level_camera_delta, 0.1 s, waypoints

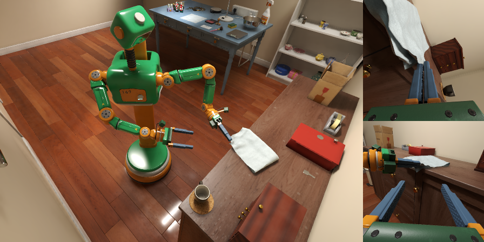R 80 724 563, 99 11 -6, -6 0 -100, 80. L 281 731 582, 45 12 -89, -21 -95 -24, 2. Camera 1554, 3 72 69, 100 -5 0

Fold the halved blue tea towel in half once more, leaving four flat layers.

R500500500500500499500 L513486504488494528498
